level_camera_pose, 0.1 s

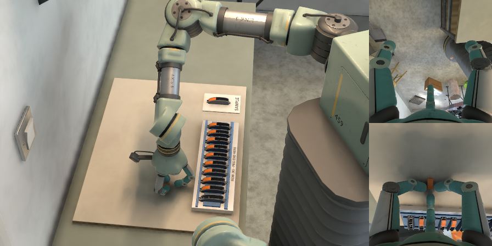R -48 1274 1019, 0 100 0, 52 0 85, 20, tips 0 -18 132, 15 9 132, -16 9 132. L 49 1007 497, 0 100 0, -31 0 95, 142, tips 0 82 147, 71 -41 147, -71 -41 147. Base. Camera 2113, -1 71 70, 100 1 0
R488819505500600500552500585020t500500500i500500500m500500500 L512752374500600500469500595142t500500500i500500500m500500500 B500500500

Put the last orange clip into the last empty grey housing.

R488819505500600500551500586018t500503500i498499500m502498500
